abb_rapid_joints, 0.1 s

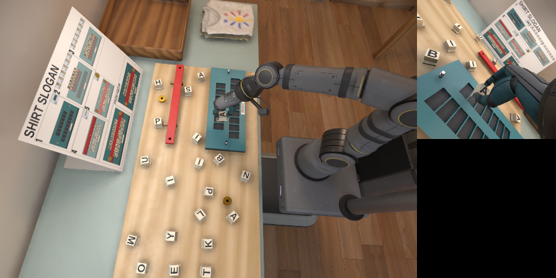R joints 17 -7 -8 123 32 37 -54, 429 -96 89, 0 1 -100, 99 14 0, 11, tips 13 22 105, 13 54 105, 6 37 54. Torso joints 358. Base. Camera 496 259 739, -4 -38 -93, -100 -6 7
MoveAbsJ [16.7,-7.2,-8.0,123.2,32.1,36.6,-54.3], vmax, fine, tool0;
g_MoveTo 11.1;
Set_thumb [12.8,21.8,104.6];
Set_index [13.1,54.2,105.5];
Set_middle [5.6,36.7,54.3];
Set_torso [358.2];
Set_base [0.0,0.0,0.0];

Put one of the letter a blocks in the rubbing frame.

MoveAbsJ [17.7,-6.0,-6.4,124.3,28.3,30.6,-45.3], vmax, fine, tool0;
g_MoveTo 0.0;
Set_thumb [13.1,28.3,103.4];
Set_index [13.2,47.7,104.0];
Set_middle [5.6,36.7,54.2];
